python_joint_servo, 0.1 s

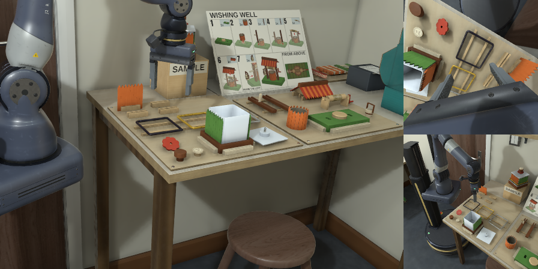R joints 27 18 97 1 66 -47, 397 -169 119, 0 1 -100, -34 94 1, 88. Torso joints 444. Base. Camera -542 -953 507, 75 53 -39, 60 -79 7
arm.servo_j([0.472, 0.312, 1.686, 0.011, 1.144, -0.823])
arm.gripper.move(0.088)
torso.move(0.444)
base.move(0.000, 0.000, 0.000)

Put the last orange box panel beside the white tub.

arm.servo_j([0.339, 0.280, 1.740, 0.020, 1.123, -0.956])
